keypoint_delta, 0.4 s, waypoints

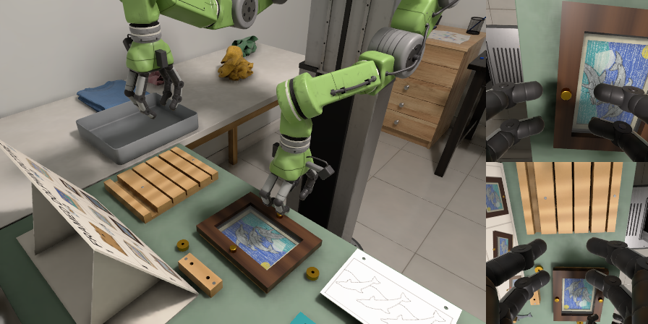R -191 349 710, 1 100 0, 69 -1 73, 38, tips 18 -27 146, 18 27 146, -18 27 146, -18 -27 147. L 103 521 582, -1 100 0, -68 -1 -73, 43, tips 18 30 131, 18 -29 131, -18 -29 130, -18 29 131. Base. Camera 610, 0 58 82, 100 0 0

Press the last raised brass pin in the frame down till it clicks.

R500500500t500500500i500500500m500500500r500500500 L499459500499500497505499503t500501499i500497500m500498500r500502500 B500500500
